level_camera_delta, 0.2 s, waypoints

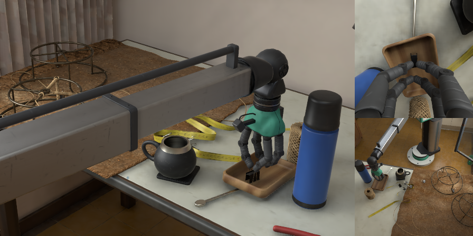R 213 681 1124, 0 100 0, -60 0 80, 4, tips 18 -8 145, 18 12 145, -18 4 146, -18 -6 146. Camera 735, 1 45 89, 100 -3 0

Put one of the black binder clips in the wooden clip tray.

R500500500500501500503t500498500i500502500m500502500r500498500
